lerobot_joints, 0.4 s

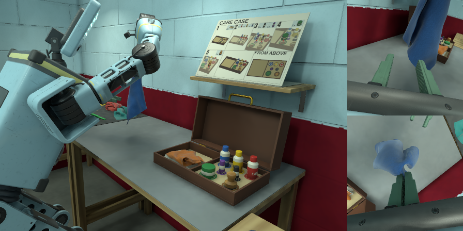R joints 149 13 -75 63 -66 107 -94, 528 -37 405, 1 25 -97, 42 88 24, 2. L joints 122 71 -102 133 -21 -2 -77, 479 124 203, 49 -86 -14, -87 -49 -1, 41. Torso joints 353. Base. Camera -246 -1086 477, 67 70 -25, 72 -69 3
{"right_j1.pos": 148.7, "right_j2.pos": 12.6, "right_j3.pos": -75.0, "right_j4.pos": 62.5, "right_j5.pos": -65.7, "right_j6.pos": 106.9, "right_j7.pos": -93.9, "right_grip.pos": 2, "left_j1.pos": 121.9, "left_j2.pos": 71.1, "left_j3.pos": -102.0, "left_j4.pos": 132.7, "left_j5.pos": -21.4, "left_j6.pos": -1.7, "left_j7.pos": -76.5, "left_grip.pos": 38, "t1.pos": 352.6, "forward.pos": 0.0, "left.pos": 0.0, "turn_left.pos": 0.0}

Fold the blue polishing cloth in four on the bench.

{"right_j1.pos": 148.9, "right_j2.pos": 12.9, "right_j3.pos": -75.6, "right_j4.pos": 62.8, "right_j5.pos": -65.2, "right_j6.pos": 106.5, "right_j7.pos": -86.4, "right_grip.pos": 1, "left_j1.pos": 124.0, "left_j2.pos": 67.1, "left_j3.pos": -104.6, "left_j4.pos": 132.6, "left_j5.pos": -20.4, "left_j6.pos": -6.5, "left_j7.pos": -76.6, "left_grip.pos": 38, "t1.pos": 352.6, "forward.pos": 0.0, "left.pos": 0.0, "turn_left.pos": 0.0}
